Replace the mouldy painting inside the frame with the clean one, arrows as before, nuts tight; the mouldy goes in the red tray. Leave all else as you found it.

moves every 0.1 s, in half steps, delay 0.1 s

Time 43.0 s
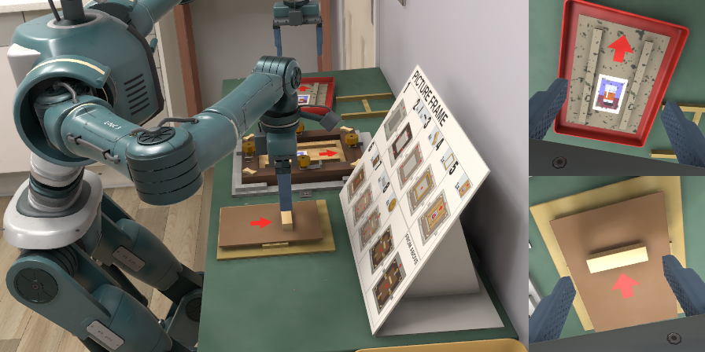C527 R497648516500600500502500400085e459598451 L511638677500600500599500487091e440592699

hold
R501508502500500500495
R500518500
R500536500
R500546500
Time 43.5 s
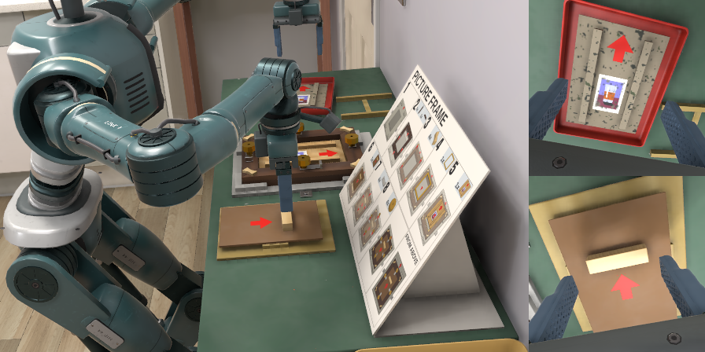C527 R497651517500600500502500400080e459600451 L511639677500600500599500487091e440593698

R500544500
R500534500
R500522500
R500510500
hold
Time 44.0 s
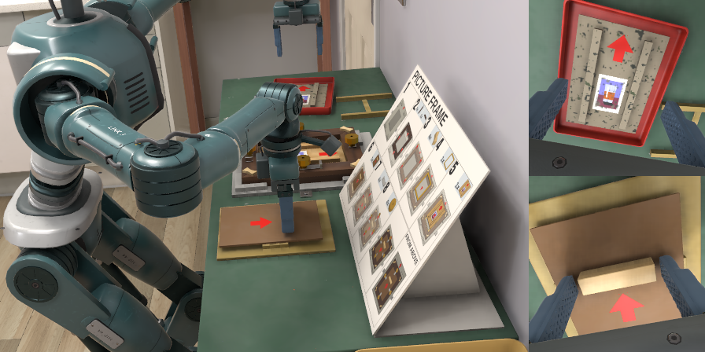C527 R497660517500600500502500400080e459603451 L511639677500600500599500487091e440593698

hold
R500500500500500500481
hold
hold
hold
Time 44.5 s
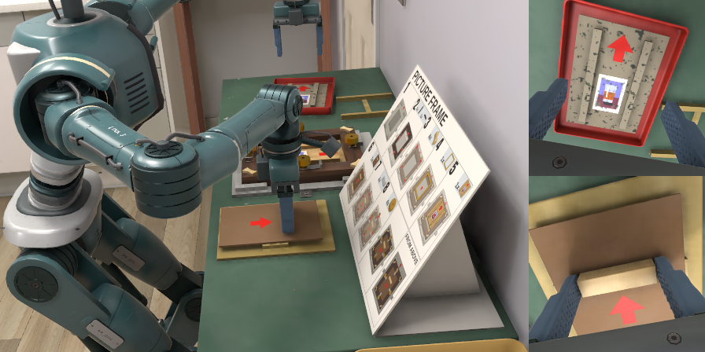C527 R497660517500600500502500400068e459603451 L511639677500600500599500487091e440593698

hold
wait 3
R500486500
R500470500
R500446500
R501432504
